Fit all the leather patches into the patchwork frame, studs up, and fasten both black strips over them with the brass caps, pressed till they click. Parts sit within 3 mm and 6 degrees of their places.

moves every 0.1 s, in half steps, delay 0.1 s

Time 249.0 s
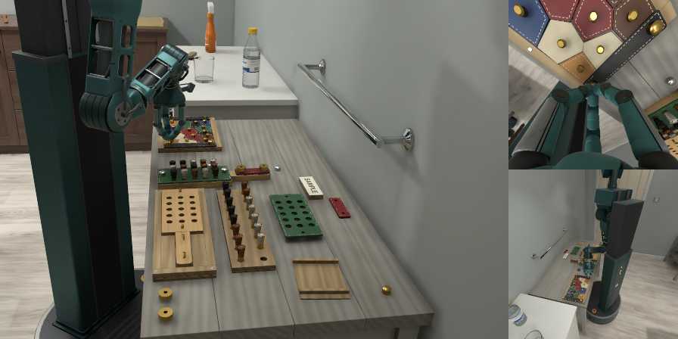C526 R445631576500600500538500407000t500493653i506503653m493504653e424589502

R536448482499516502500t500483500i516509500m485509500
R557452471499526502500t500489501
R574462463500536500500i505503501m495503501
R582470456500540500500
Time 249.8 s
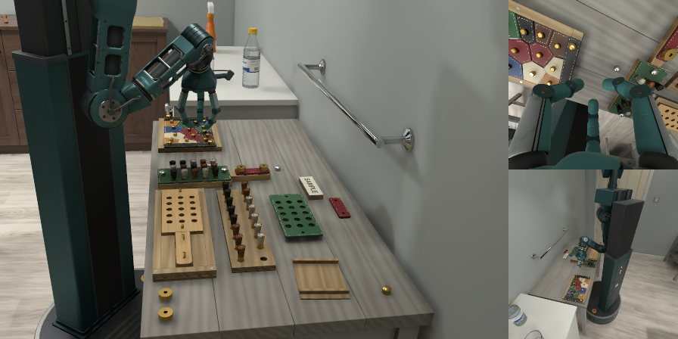C526 R470615562500600502498502400035t500474653i522513653m478513653e420591517

R598468423499546495500
R594468417497548493500
R591468415497548493500
R587468410497546493500
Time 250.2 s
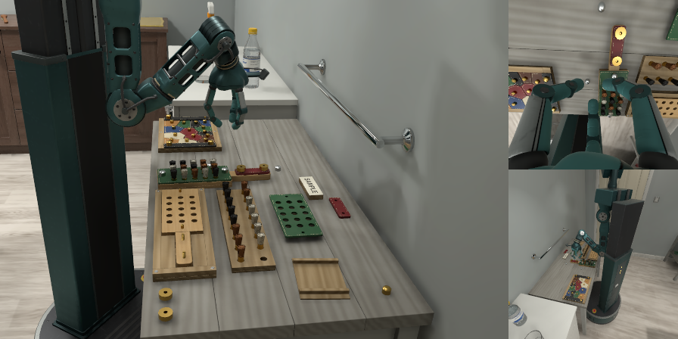C526 R491608547504600501464502407035t500474653i522513653m478513653e431592524

R586466407499544495500
R582468402498544496500
R579468400497544498500
R575468398498544499500
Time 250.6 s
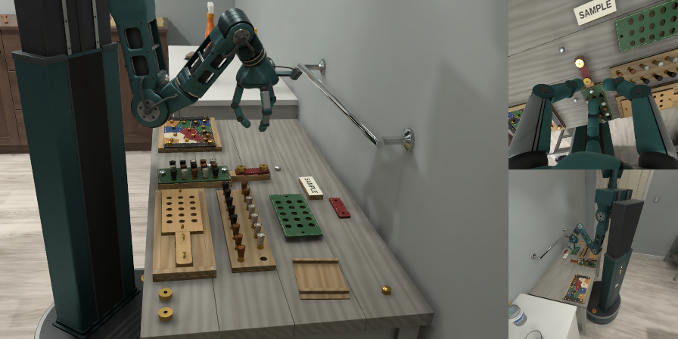C526 R511601524507600498433503426035t500474653i522513653m478513653e452590520

R572468396499542497500
R568470391498542499500
R564470389500542500500
R563470388502540501500
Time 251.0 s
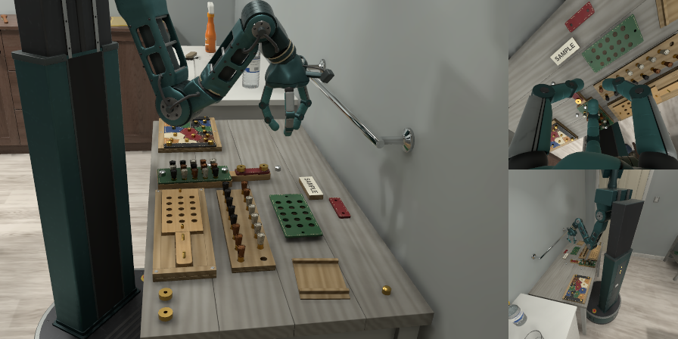C526 R524595504506600496415503447035t500474653i522513653m478513653e464586513

R561472387502540501500
R557474385500540500500
R557474385500540500500
R557474385502540501500
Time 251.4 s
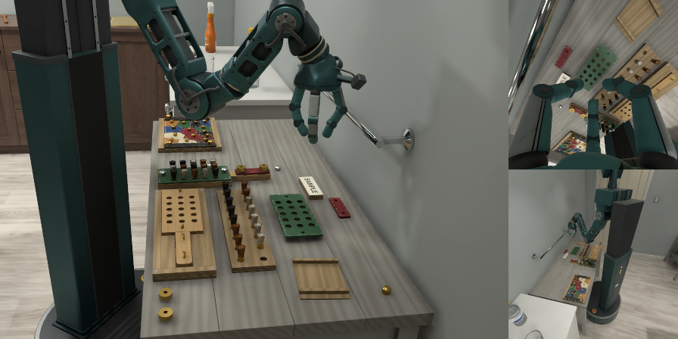C526 R536589480504600497403503474035t500474653i522513653m478513653e476578501

R557476385502540501500
R559480386502540501500
R561482387502540501500
R560482393500538500500
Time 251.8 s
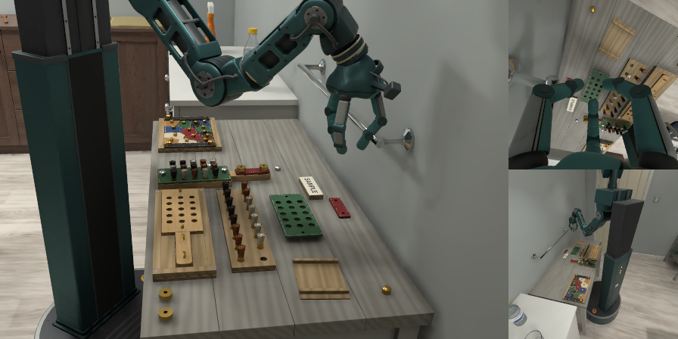C526 R550583453501600499400501507035t500474653i522513653m478513653e488560485

R559484402498536499500
R554490418498530499500
R547492433498526499500
R536494452498520499500
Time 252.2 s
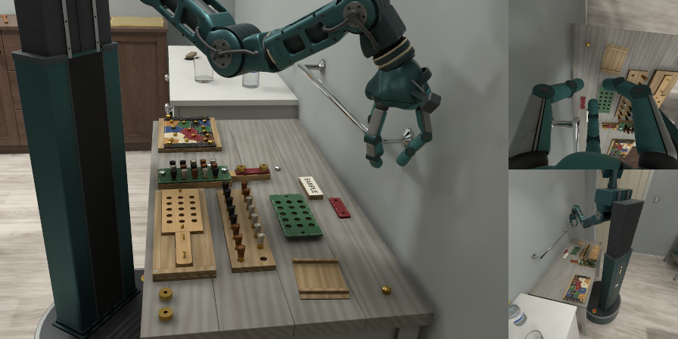C526 R560580435500600500404500529035t500474653i522513653m478513653e494546478

R529496468498512499500
R519500481498508499500
R511500490
hold
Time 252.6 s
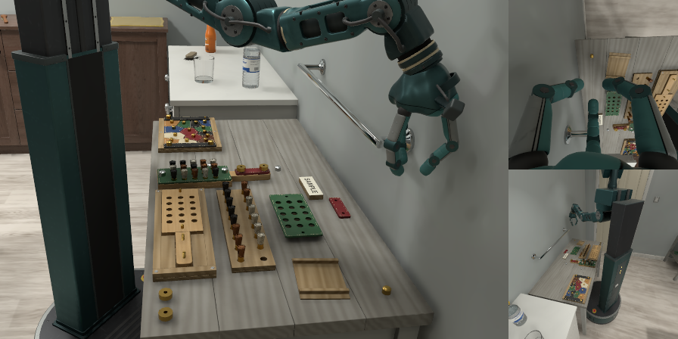C526 R566579427499600500408499539035t500474653i522513653m478513653e499533474

hold
R502500501
hold
hold
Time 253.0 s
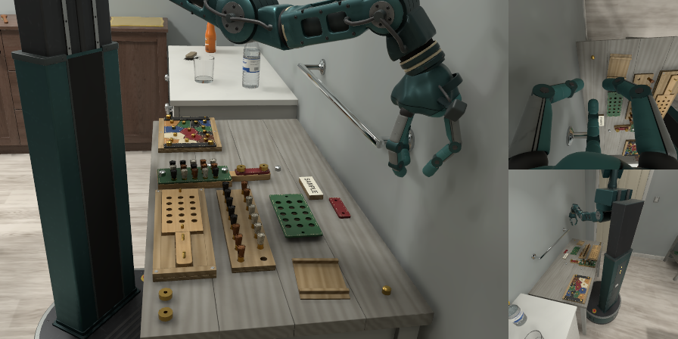C526 R566580426500600500408500540035t500474653i522513653m478513653e499532474

hold
R500506500
R500516500e500516500
R500526500e500528500
R500534500e500538500
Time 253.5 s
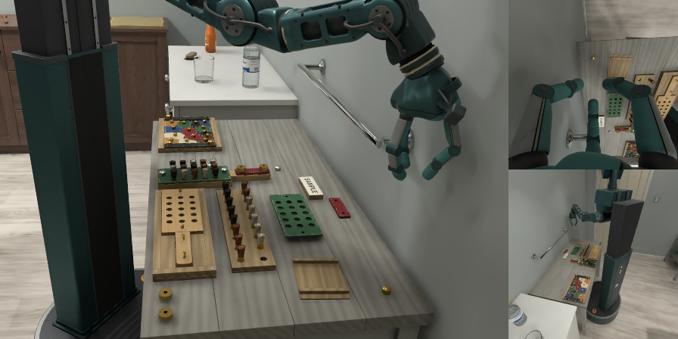C526 R566582426500600500408500540035t500474653i522513653m478513653e499533474

R500542500e500542500
R500552500e498546499
R500554500e498546499
R500546500e500544500
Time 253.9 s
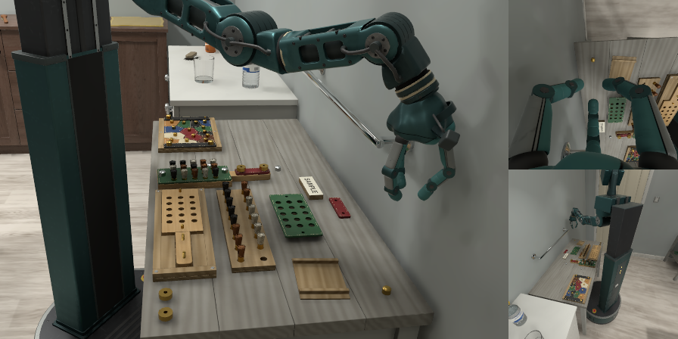C526 R566592426500600500408500540035t500474653i522513653m478513653e499542474

R500542500e500544500
R500544500e500546500
R500546500e500546500
R500546500e500546500
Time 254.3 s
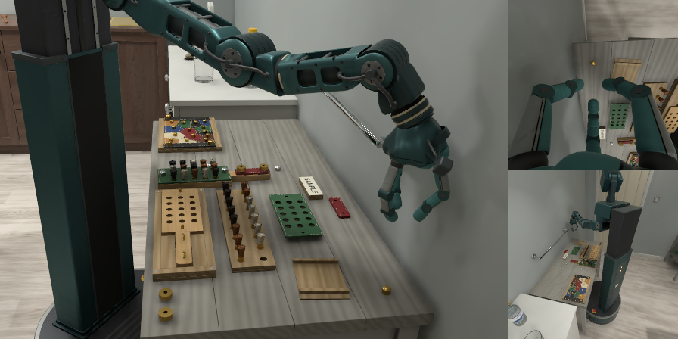C526 R566602426500600500408500540035t500474653i522513653m478513653e499552474

R500544500e500544500
R500540500e500542500
R500542500e500542500
R500542500e500544500
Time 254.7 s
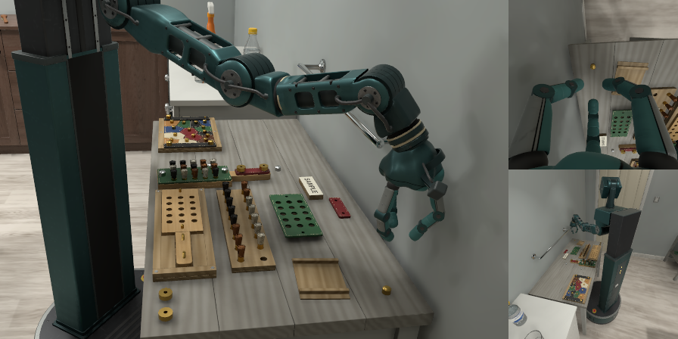C526 R566611426500600500408500540035t500474653i522513653m478513653e499561474

R500544500e500544500
R500544500e500544500
R500542500e500544500
R500544500e500546500
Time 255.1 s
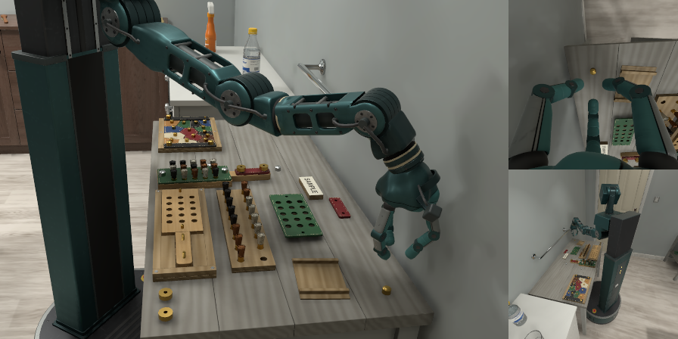C526 R566620426500600500408500540035t500474653i522513653m478513653e499571474

R500546500e500546500
R500544500e500546500
R500542500e500544500
R500536500e500542500
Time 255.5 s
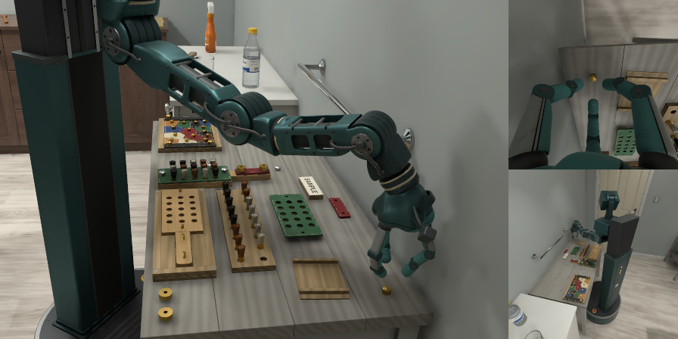C526 R566630426500600500408500540035t500474653i522513653m478513653e499580474

R500526500e500534500
R500514500e500520500
hold
hold
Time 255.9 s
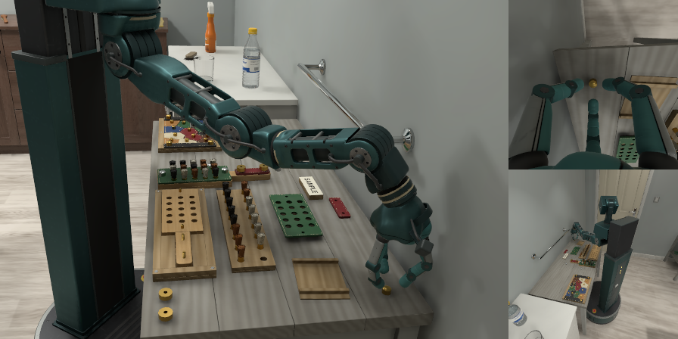C526 R566634426500600500408500540035t500474653i522513653m478513653e499587474

R499502502
hold
R500502500
hold
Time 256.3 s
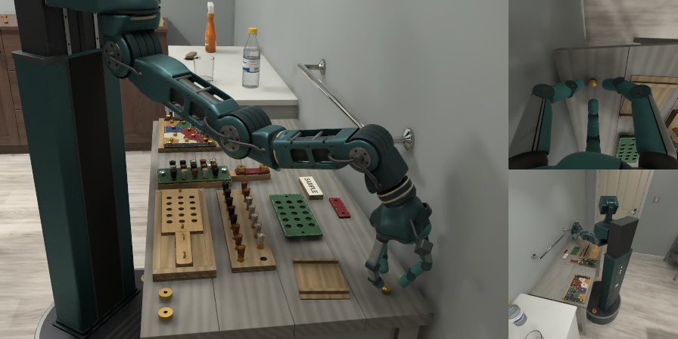C526 R566635426500600500408500540035t500474653i522513653m478513653e499588474

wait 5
R500512500t500505500i496498500m503498500
R500524500501502498500t500506500i495497500m504497500
R500528500i495497500
R500524500t500506500i495497500m505497500
